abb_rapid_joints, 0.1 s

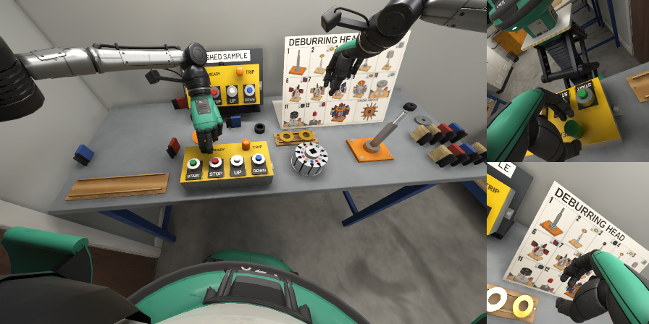R joints 113 47 -103 98 72 -65 56, 595 -168 203, 0 1 -100, 100 1 0, 25, tips 15 27 125, 24 67 126, 6 67 126, -10 40 66, -21 39 59. L joints 104 41 -111 83 130 -94 -112, 432 185 89, -4 8 -100, 88 47 0, 37, tips 15 -21 124, 24 -72 125, 6 -74 125, -10 -41 61, -22 -40 55. Torso joints 262. Base. Head 9 49. Camera 121 12 464, 56 10 -82, 15 -99 -2
T_ROB_R: MoveAbsJ [113.3,46.8,-102.9,97.5,71.6,-64.8,56.2], vmax, fine, tool0;
T_ROB_R: g_MoveTo 24.6;
T_ROB_R: Set_thumb [14.8,26.9,124.7];
T_ROB_R: Set_index [24.1,66.5,125.6];
T_ROB_R: Set_middle [5.7,66.5,125.9];
T_ROB_R: Set_ring [-9.8,39.8,65.9];
T_ROB_R: Set_little [-21.2,39.0,59.5];
T_ROB_L: MoveAbsJ [103.7,40.6,-110.9,83.5,130.1,-94.0,-112.4], vmax, fine, tool0;
T_ROB_L: g_MoveTo 37.3;
T_ROB_L: Set_thumb [14.8,-20.8,124.2];
T_ROB_L: Set_index [23.6,-72.0,125.5];
T_ROB_L: Set_middle [6.5,-74.3,125.1];
T_ROB_L: Set_ring [-9.7,-41.3,60.9];
T_ROB_L: Set_little [-21.5,-39.6,55.1];
Set_torso [262.1];
Set_base [0.0,0.0,0.0];
Set_head [8.5,49.2];

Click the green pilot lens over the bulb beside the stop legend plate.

T_ROB_R: g_MoveTo 24.9;
T_ROB_R: Set_index [24.1,66.2,125.6];
T_ROB_R: Set_middle [5.7,66.8,125.9];
T_ROB_R: Set_ring [-9.8,40.3,65.9];
T_ROB_R: Set_little [-20.9,38.9,59.5];
T_ROB_L: MoveAbsJ [105.0,43.4,-109.2,85.7,131.2,-93.8,-113.5], vmax, fine, tool0;
T_ROB_L: g_MoveTo 36.5;
T_ROB_L: Set_thumb [14.9,-20.8,124.2];
T_ROB_L: Set_index [24.0,-72.8,125.5];
T_ROB_L: Set_middle [6.8,-72.8,125.1];
T_ROB_L: Set_ring [-9.8,-41.3,62.9];
T_ROB_L: Set_little [-21.5,-39.4,56.4];
Set_base [0.1,-0.1,0.0];
Set_head [8.5,49.1];
